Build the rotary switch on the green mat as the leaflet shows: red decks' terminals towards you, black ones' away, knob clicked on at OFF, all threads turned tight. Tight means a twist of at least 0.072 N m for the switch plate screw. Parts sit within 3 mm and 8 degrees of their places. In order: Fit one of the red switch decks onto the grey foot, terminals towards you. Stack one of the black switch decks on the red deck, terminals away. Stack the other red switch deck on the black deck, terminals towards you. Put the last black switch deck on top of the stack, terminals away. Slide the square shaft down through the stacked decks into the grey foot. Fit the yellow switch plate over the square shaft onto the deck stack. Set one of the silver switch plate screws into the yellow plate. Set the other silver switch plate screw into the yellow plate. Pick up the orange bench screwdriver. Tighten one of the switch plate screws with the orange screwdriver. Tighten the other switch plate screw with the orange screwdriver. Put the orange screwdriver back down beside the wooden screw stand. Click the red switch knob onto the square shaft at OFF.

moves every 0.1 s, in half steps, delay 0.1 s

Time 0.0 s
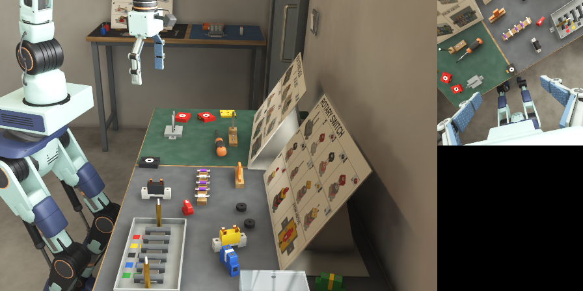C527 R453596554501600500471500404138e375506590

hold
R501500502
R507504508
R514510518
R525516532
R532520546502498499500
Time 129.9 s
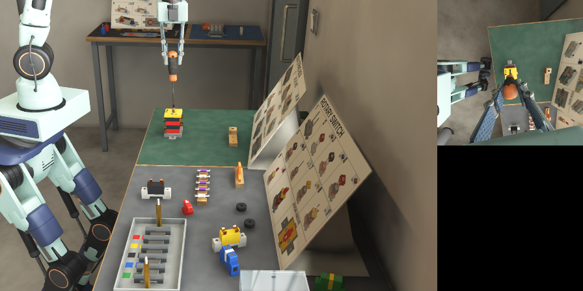C527 R464600617500600497600501507031e384508592

R498504501500612500500
R500504500500610500500
R498504501500612500500
R498504501500612500500
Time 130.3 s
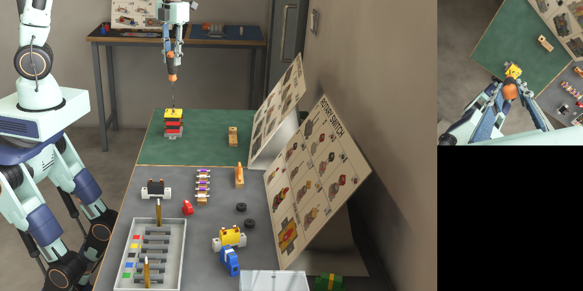C527 R464600617498600499573501432031e385508592

R500504500500612500500
R501504502501612502500
R501504502500612500500
R499504503500612500500
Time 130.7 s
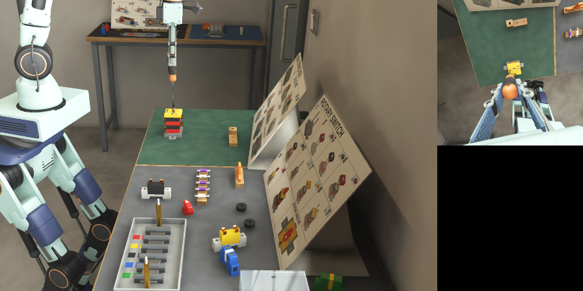C527 R464600617497600501499501400031e384508593

R499504503500612500500
R501504502500610500500
R501504502500612500500
R500504500500612500500
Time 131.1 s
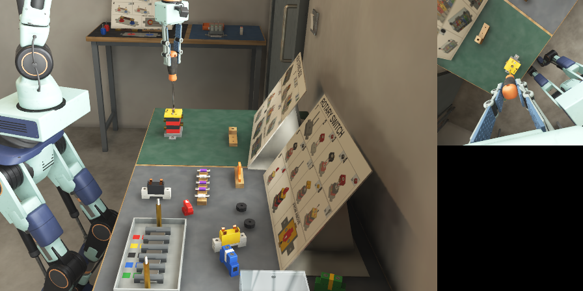C527 R464600617500600503419502442031e382508593

R502504499500612500500
R502504499500602500500
R500504500500566500500
hold
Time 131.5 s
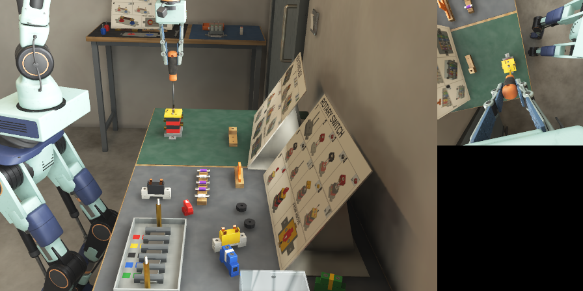C527 R464600617502600503400502504031e381508593

hold
hold
R500494500
R500486500501494502500
R500486500500454500500
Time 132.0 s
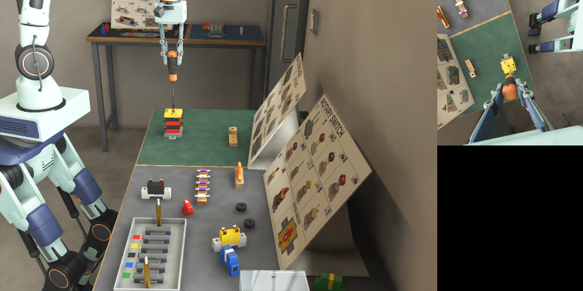C527 R464600617502600503400502508031e381508593

R500496500500410500500
R498500501500390500500
R499500498501386502500
R499498498501386502500
